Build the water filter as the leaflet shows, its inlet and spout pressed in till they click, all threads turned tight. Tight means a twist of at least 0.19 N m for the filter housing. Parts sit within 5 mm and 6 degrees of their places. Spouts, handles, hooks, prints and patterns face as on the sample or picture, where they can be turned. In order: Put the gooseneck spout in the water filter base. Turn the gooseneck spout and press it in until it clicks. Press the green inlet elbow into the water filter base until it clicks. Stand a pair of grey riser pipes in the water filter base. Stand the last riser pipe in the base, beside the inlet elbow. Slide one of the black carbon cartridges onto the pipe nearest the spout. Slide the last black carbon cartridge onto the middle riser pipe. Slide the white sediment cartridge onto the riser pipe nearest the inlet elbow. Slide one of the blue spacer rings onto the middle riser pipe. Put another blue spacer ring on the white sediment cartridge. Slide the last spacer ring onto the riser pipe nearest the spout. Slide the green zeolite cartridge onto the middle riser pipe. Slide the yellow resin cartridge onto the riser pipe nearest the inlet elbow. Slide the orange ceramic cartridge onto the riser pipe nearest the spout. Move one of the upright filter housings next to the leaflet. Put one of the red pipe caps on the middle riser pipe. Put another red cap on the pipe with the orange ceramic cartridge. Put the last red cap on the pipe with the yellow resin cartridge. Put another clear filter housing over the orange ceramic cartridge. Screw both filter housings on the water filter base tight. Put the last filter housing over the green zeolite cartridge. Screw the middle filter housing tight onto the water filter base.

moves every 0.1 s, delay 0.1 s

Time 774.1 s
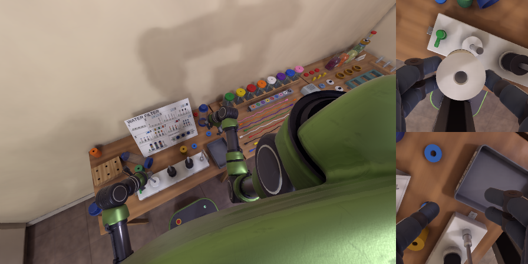C559 R520705370506600503588496453049t500466645i512532646m488533646e541654274 L431686289483597519575500566041t500530645i512471647m488471647e452647186

R443547488498482504500
R446549488498482504500
R452552489499483503500 L500500499
R459552490499484503500
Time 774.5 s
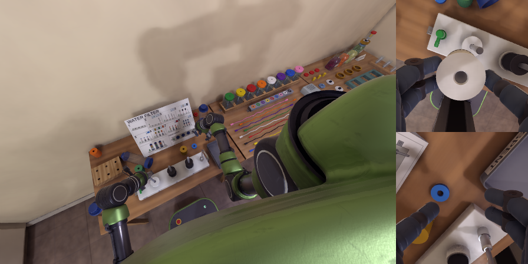C559 R502720367502600501596498471049t500466645i512532646m488533646e538653279 L431685290483597519575500566041t500530645i512471647m488471647e452647186

R471546493499488502500
R482536495500491501500
R491523496
hold
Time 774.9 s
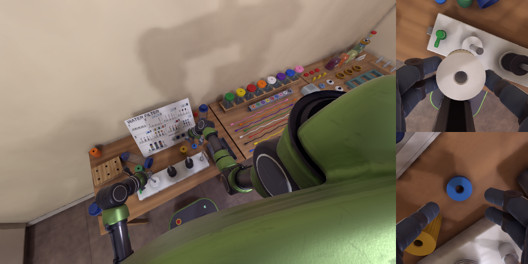C559 R493735365500600500599500484049t500466645i512532646m488533646e536652284 L431686289483597519575500566041t500530645i512471647m488471647e453647186

hold
R500500499
hold
hold
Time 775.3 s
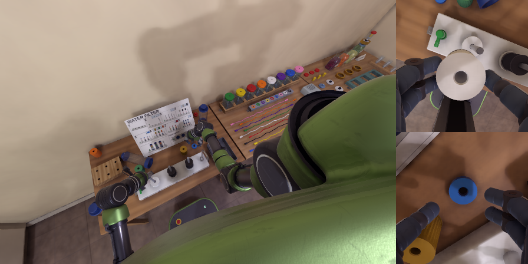C559 R492736365500600500599500485049t500466645i512532646m488533646e536652284 L431686290483597519575500566041t500530645i512471647m488471647e452647186

R501509500 L502500509499500500500
R501519501 L503502518
R501527500 L504503526498500501500
R501526501 L504505527
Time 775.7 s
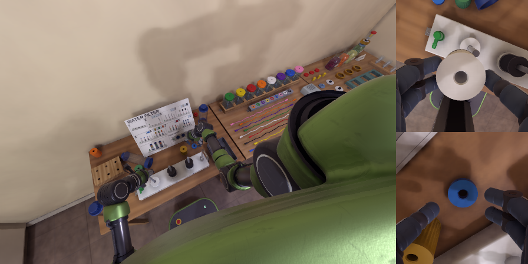C559 R492741365500600500599500485049t500466645i512532646m488533646e535652287 L432686294483597518575501566041t500530645i512471647m488471647e450649190

R501519500 L503507520
L502510511499500500500
L501512503
L501513500
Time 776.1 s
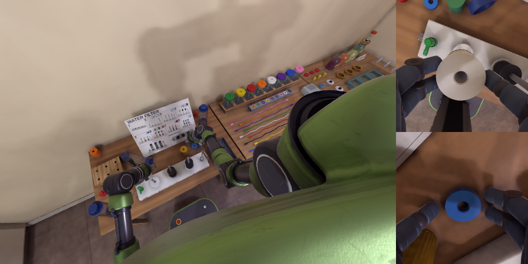C559 R493746365500600500599500485049t500466645i512532646m488533646e535651288 L433689299482597516575502566041t500530645i512471647m488471647e448651194

R500499498 L501510499
L500506499
hold
hold
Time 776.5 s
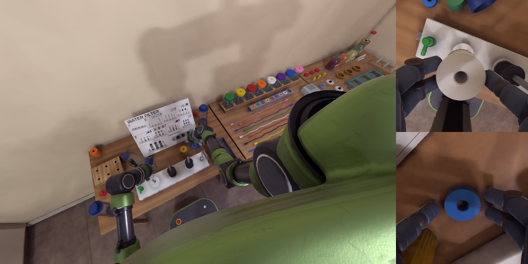C559 R493746365500600500599500485049t500466645i512532646m488533646e534651289 L433692299483597516575502566041t500530645i512471647m488471646e447651195

hold
hold
L500508501
L500519502
